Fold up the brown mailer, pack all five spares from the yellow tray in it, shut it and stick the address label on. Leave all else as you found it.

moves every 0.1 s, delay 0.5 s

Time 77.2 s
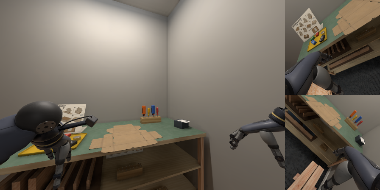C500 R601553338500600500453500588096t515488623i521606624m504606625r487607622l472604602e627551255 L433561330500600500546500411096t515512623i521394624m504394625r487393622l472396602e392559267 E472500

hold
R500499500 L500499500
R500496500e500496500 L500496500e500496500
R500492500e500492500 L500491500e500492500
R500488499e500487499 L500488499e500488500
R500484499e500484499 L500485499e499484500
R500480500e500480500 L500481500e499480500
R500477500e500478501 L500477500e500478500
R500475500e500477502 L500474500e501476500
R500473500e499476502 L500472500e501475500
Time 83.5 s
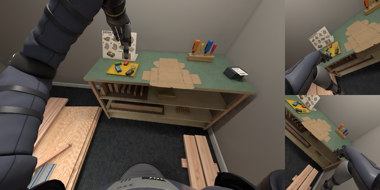C548 R638535284500600500497500600096t515488623i521606624m504606625r487607622l472604602e625532198 L484543351500600500503500400096t515512623i521394624m504394625r487393622l472396602e420540312 E498548

R481537535494491498500 L490548517500517500500e467522490
R481536535494491498500 L490548517500517499500e475530492
R482536534494490498500 L491547516500518499500
R484536533494490498500 L492545515500518500500e484535492
R484536532494491498500 L493546514500517500500e488535492
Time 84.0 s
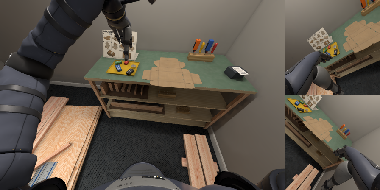C549 R637539288501600497493503600096t515488623i521606624m504606625r487607622l472604602e626533200 L484548353500600500495500400096t515512623i521394624m504394625r487393622l472396602e417541312 E498549

R483536533495491497500 L492546515500517500500
R482536534495491497500 L491546516500517500500
R482536533494491498500 L491546516500517499500
R483536533494491498500 L492546515500517499500
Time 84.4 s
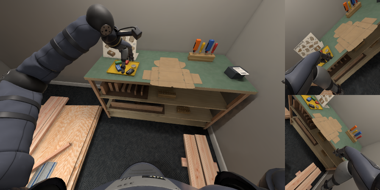C549 R629555302505599488479513597096t515488623i521606624m504606625r487607622l472604602e631534210 L480568359500600500469500405096t515512623i521394624m504394625r487393622l472396602e406552308 E498549

R483537533495490498500 L492546515500517500500
R483537533495490498500 L492546515501517500500
R483536533494491497500 L493542514501516499500
R482535533494491497500e486533549 L495526508500510500500
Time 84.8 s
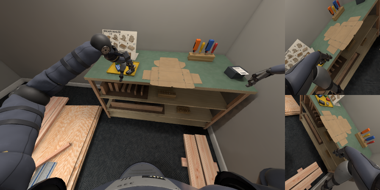C549 R622571316511597480467522592096t515488623i521606624m504606625r487607622l472604602e636540227 L477588366500600500445499416096t515512623i521394624m504394625r487393622l472396602e401566304 E498549

R482536533494491498500 L498509503500503500500
R483536532495490498500
R484534529495491498500
R490520518497495498500
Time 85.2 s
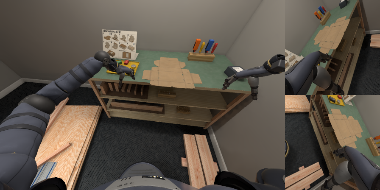C549 R615587331517595474455531584096t515488623i521606624m504606625r487607622l472604602e637556249 L473609373500600500426500433096t515512623i521394624m504394625r487393622l472396602e401576301 E498549

R496506507 L499499500
hold
hold
hold
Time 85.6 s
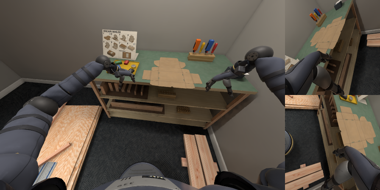C549 R608603345524591468445540573096t515488623i521606624m504606625r487607622l472604602e630570269 L473613374500600500422500437096t515512623i521394624m504394625r487393622l472396602e402579301 E498549

hold
Rt505503501i500503499m500501500
Rt534524502i501513494m500508499r500503499
Rt557554489i503522488m500522495r499512496l498504497
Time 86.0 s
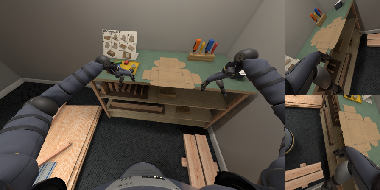C549 R606606348526591467444543571096t515488623i521606624m504606625r487607622l472604602e626573275 L472613374500600500422500437096t515512623i521394624m504394625r487393622l472396602e402579301 E498549

Rt551579468i505531477m500535486r497524488l494507495
Rt513586454i504524480m500531484r496527484l491513489
Rt484564462m501518487l491515486
Rt478534478m501510491r498510492l494511489
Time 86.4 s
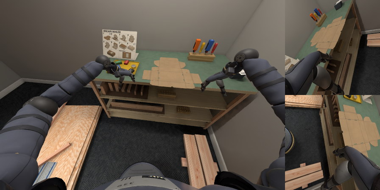C549 R606606348526591467444542571096t519490624i521608623m504607625r487607622l472604602e626573275 L472613374500600500422500437096t515512623i521394624m504394625r487393622l472396602e402578301 E498549

Rt487512493i501504495m500507493r499508492
Rt494504499r499506493l498504496
Rl498505494 Lt505497501i500497499m500499500
Rt498500501l499504495 Lt534476501i501487494m500492499r500497499
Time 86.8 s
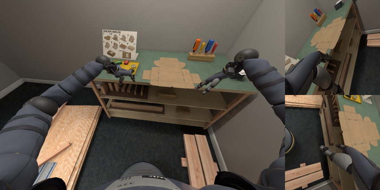C549 R606606348526591467444542571044t575582587i526637604m504645611r484634608l465612597e626573275 L472613374500600500422500437096t515512623i521394624m504394625r487393622l472396602e402578301 E498549

Rt501499500i500504496 Lt556446489i503478488m500478495r499488496l498496497
Rt500500499 Lt551421468i505469477m500465486r497476488l494493495
Lt513414454i504476480m500469484r496473484l491487489
Ri501503496 Lt485436462m500482487l491485486
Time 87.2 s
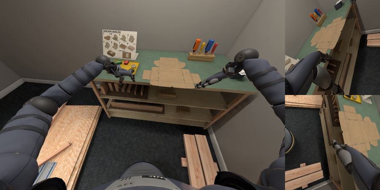C549 R606606348526591467444542571028t557603575i526639602m504653602r483644598l461619590e626573275 L472613374500600500422500437096t515512623i521394624m504394625r487393622l472396602e402578301 E498549

Lm500490491r498490492l494489489
Li501499499m501496496r499496496l497495494
Lt494502506i502502502m500518512r500508506l498498498
Lt493511513i503513511m501575518r503554519l502521512
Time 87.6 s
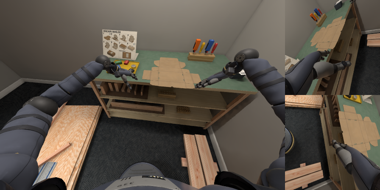C549 R606606348526591467444542571029t556603574i526642599m504653602r482645597l461620589e626573275 L472613374500600500422500437066t578446604i525367608m504363616r485374614l468393600e402578301 E498549

Ri500503496 Lt486518517i503518513m501605481r506595493l510563507
Ri500503497 Lt477519513i501523513m501580444r506585452l516578475
Ri500502497 Lt482513506i500515507m501532445r503542439l512551453
Ri500502497 Lt490505502i500506502r501507463l507516459
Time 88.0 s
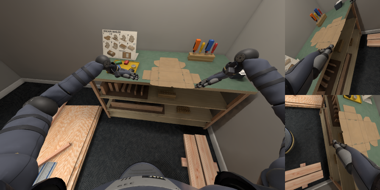C549 R606606348526591467444542571029t556604574i527642599m504653602r482645597l461620589e626573275 L472613374500600500422500437027t558398575i526362603m504350606r483360603l462382591e402578301 E498549

Ri500499500 Lt498502500i500504500m500499493l502500482
Ri500499501 Lt500501500i501497498m500500497r500500497
Lt500501499i501496497l501499498 B501500497
Lt500501500i501495497 B505500489
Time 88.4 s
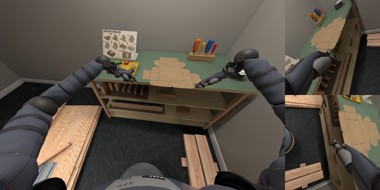C549 R606606348526591467444542571030t556604574i527644597m504653602r482645597l461620589e626573275 L472613374500600500422500437000t538417594i529388622m505460579r489462581l473459584e402578301 E498549

Lt500501499i500496497 B511500477
R502501501 L502501501i500496497 B517499465
R502502501 Li500496497 B521499453
L503501502i501496497 B526499445
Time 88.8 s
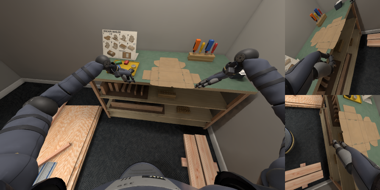C549 R606606348526591467444542571030t556604574i527643597m504653602r482645597l461620589e626573275 L472613374500600500422500437000t533421595i528395624m506460564r490462559l478463555e402578301 E498549

Li501496497 B530498438
R501500500 L501499500i501496497 B532498430
L501500500500501500500i500496497 B534498426
R502500499 Li500496497 B536497425
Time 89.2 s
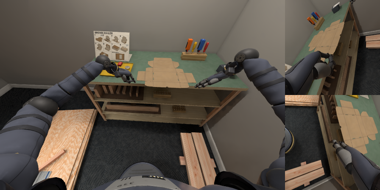C549 R606606348527591467444542571030t556604574i527643597m504653602r482645597l461620588e625573276 L473613374501600500422500437000t533422594i528394624m506460564r490462559l478462555e401579298 E498549

R501500499 L501500500i500496497 B536497423
Li501496497 B535497425
Li501496497 B533498430
Li501496497 B531498436
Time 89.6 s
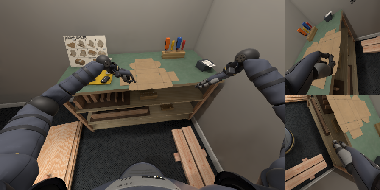C549 R607606348526591467444542571030t556604574i527643597m504653602r482645597l461621588e625573276 L473613374500600500422500437000t533422594i528394624m506460564r490462559l478462555e400579297 E498549

Li501496497 B527498442
L499499499 B523498450
Li500496497 B518499462
R499499499 Li500496497 B513499473
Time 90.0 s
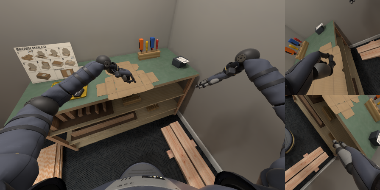C549 R607606347526591467444542571030t556604574i527643597m504653602r482645597l461621588e625572275 L473613374500600500422500438000t533422594i528394624m506460564r490462559l478462555e400579296 E498549

R497499500 L497499498i500496497 B508499484
Li501496497 B504499495
L498500499500499500500i501496497 B505499509
L499500499i501496497 B510500521
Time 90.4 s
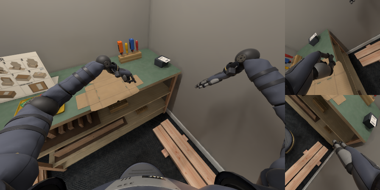C549 R606606347526591467444542571030t556604574i527643597m504653602r482645597l461621588e625572275 L473613374500600500422500438000t533422594i529394624m506460564r490462559l478462555e401578298 E498549

R499500502 Li500496497 B516500534
R497501504 L497502503i500496497 B522500546
Li500496497 B528501557
R498500502500499500500 B532502567
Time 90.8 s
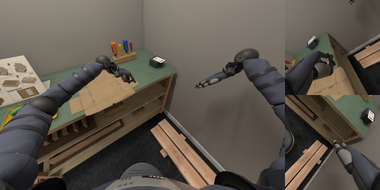C549 R606606348526591467444542571030t556604574i527643597m504653602r482645597l461621588e626573274 L472613374500600500422500438000t533422594i528394624m506460564r490462559l478462555e402578301 E498549

B535502574
R498499500 L498500500 B537503577
Rl500499500 B539503580
L498500500 B539503580
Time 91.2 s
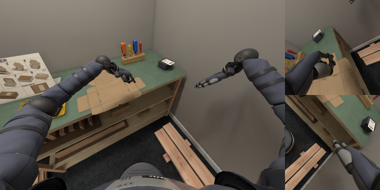C549 R606606348526591467444542571030t556604574i527643597m504653602r482645597l461621588e627573271 L472613374500600500422500437000t533422594i528394624m506460564r490462559l478462555e403579302 E498549

B538503577
Rl499504495 B536503574
L500499498 B533503567
B529502558
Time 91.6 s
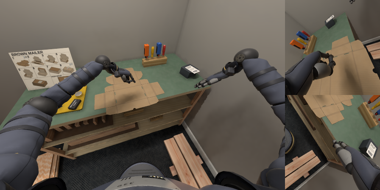C549 R605606348526591467443542571030t556604574i527643597m504653602r482645597l461621588e627573269 L472613374500600500422500437000t533422594i528394624m506460564r490462559l478462555e404579302 E498549

B524502547
B519501536
R502499498 L502499498 B513501523
R502499497 B506501511
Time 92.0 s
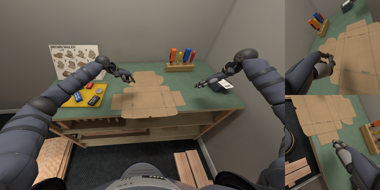C549 R606606348526591467443542570030t556604574i527643597m504653602r482645597l461620589e627573269 L472613374500600499422500437000t533422594i528394624m506460564r490462559l478462555e404578301 E498549

L503498499
R502499497 L502498498
hold
hold
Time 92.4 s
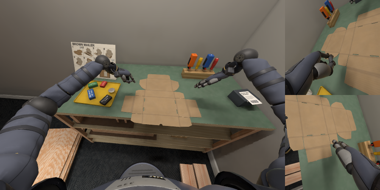C549 R606606348526591467443542570030t556604574i527643597m504653602r482645597l461621588e627573273 L472613374500600499422500437000t533422594i528394624m506460564r490462559l478462555e403578300 E498549

hold
hold
hold
B500500500
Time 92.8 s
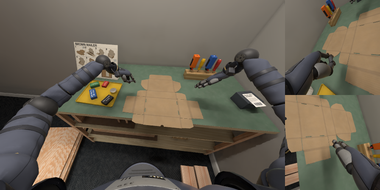C549 R606606348526591467443542571030t556604574i527643597m504653602r482645597l461621588e626573275 L472613374500600500422500437000t533422594i528394624m506460564r490462559l478462555e402579302 E498549

E489500
E470500
E454500
E454500
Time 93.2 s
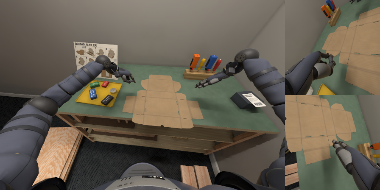C549 R606606348526591467443542571030t556604574i527643597m504653602r482645597l461621588e626573274 L472613374500600500422500437000t533422594i528394624m506460564r490462559l478462555e402579301 E498549

E469500
hold
hold
hold
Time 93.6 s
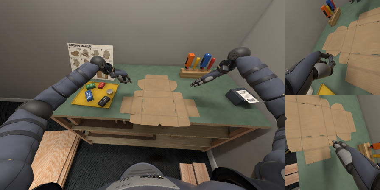C549 R598606355528591469438542566030t556604574i527643597m504653602r482645597l461621588e623573283 L463613372500600500427500432000t533422594i528394624m506460564r490462559l478462555e397579294 E494549

hold
hold
hold
R498517499l500499500 L498517498
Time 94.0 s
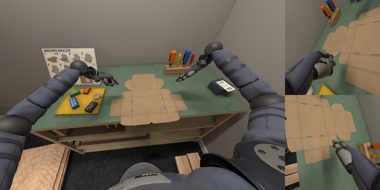C549 R580606367532591473430542558030t556604574i527643597m504653602r482645597l461621588e615573299 L444613366500600500436500423000t533422594i528394624m506460564r490462559l478462555e390579280 E487549

R496534498 L496534496
R496542497 L496542496
R497541498l499504495 L497540497501500500500
R499541499 L498541498
R500538500 L499538499
R500523500 L501523500
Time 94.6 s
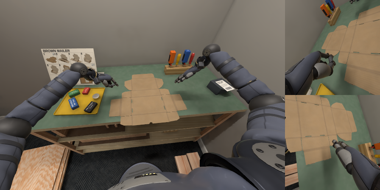C549 R579611367532591473430542557030t556604574i527643597m504653602r482645597l461620589e614574299 L443618365500600500437500423000t533422594i528394624m506460564r490462559l478462555e389580279 E487549

R500507500
L500500500
R500499499
hold
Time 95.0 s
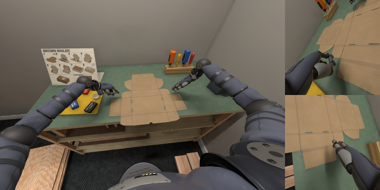C549 R578629367533591473430542557030t556604574i527643597m504653602r482645597l461620589e614579297 L442636364500600500437500423000t533422594i528394624m506460564r490462559l478462555e390588276 E487549

hold
hold
Le506510498
Le511519496
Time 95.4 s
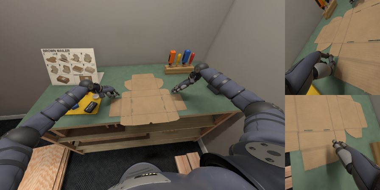C549 R578633367532591473430542557030t556604574i527643597m504653602r482645597l461620588e614581296 L442640364500600500437500423000t533422594i528394624m506460564r490462559l478462555e392590275 E487549

Le514522496
Le515521497
Le516519497
Le518518498
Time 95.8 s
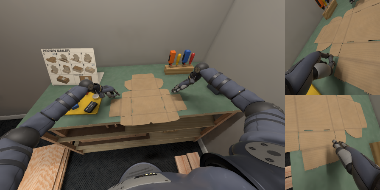C549 R578633366532591473430542557030t556604574i527643597m504653602r482645597l461621588e614581296 L442640364500600500437500423000t533422594i528394624m506460564r490462559l478462555e392590275 E487549

Le514514499
hold
hold
hold
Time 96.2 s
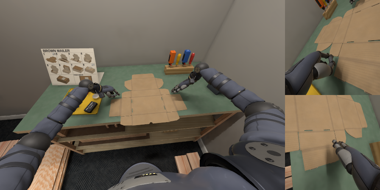C549 R578633366532591473430542557030t556604574i527643597m504653602r482645597l461621588e614581296 L442640364500600500437501423000t533422594i528394624m506460564r490462559l478462555e397599273 E487549

hold
hold
Re495512499
R499500500e490522498
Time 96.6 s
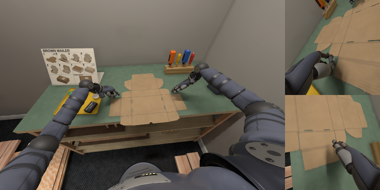C549 R578633366532591473430542557030t556604574i527643597m504653602r482645597l461621588e614581296 L442639364500600500437500423000t533422594i528394624m506460564r490462559l478462555e402605272 E487549

Re488524498
R500500500e487523499
Re485523499
Re483523500
Re481522500
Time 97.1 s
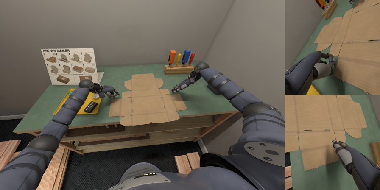C549 R578633367532591473430542558030t556604574i527643597m504653602r482645597l460621588e613583296 L442639364500600500437500423000t533422594i528394624m506460564r490462559l478462555e402605272 E487549

Re480521501
Re485515501
hold
Rl500499500
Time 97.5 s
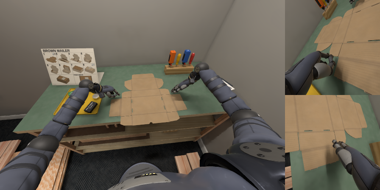C549 R578633367532591473430542558030t556604574i527643597m504653602r482645597l460621588e608593295 L442640364500600500437500423000t533422594i528394624m506460564r490462559l478462555e402605272 E487549

hold
hold
R500511500l499504495 L500511499
R500521500 L500521499
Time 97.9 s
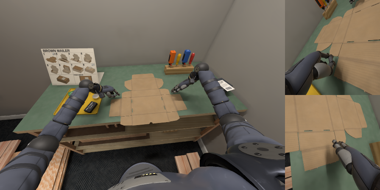C549 R578633367532591473430542558030t556604574i527643597m504653602r482645597l460621588e600602295 L442640364500600500437500423000t533422594i528394624m506460564r490462559l478462555e402605272 E487549

R500521499 L500521499
R500514499 L501513500
R498507496 L503507497
R495502491 L504503492i501496497
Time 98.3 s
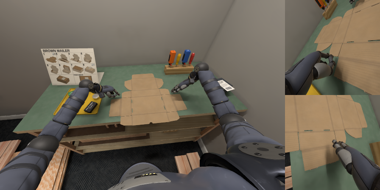C549 R578633367532591473430542558030t556604574i527643597m504653602r482645597l461618591e600602295 L442640364500600501437501423000t533422594i528394624m506460564r490462559l478462555e402605272 E487549

R491502483m501499501 L500503483i502496497
R487501474m502499501 L492503474i502497497
R482500465m503498502 L484502465i502498497
R479500460 L480501461i502500497
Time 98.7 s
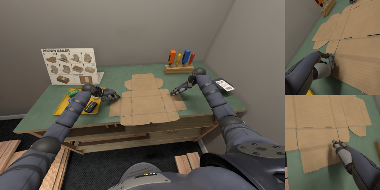C549 R578641366532591473430542558030t556604574i527643597m504654601r482645597l460620588e599604293 L442647364500600501437501423000t533422594i528394624m506460564r490462559l478462555e404607271 E487549

R482501467m505499502 L483501467i501500498
R488501479m505499502 L489501479i501498498
R495501490 L496501491i501496498
Li501501500
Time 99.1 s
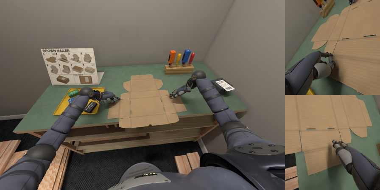C549 R574641358532591474430541558030t556604574i527643597m501654601r482645597l460620588e601607288 L440647356500600501437501422000t533422594i528389622m506460564r490462559l478462555e400609265 E487549

Rm505499501 Li501502501
Li501502502
R501500501500498500500m505499500 L501499498
R508495511504496507500m505500500 L505487494499501501500
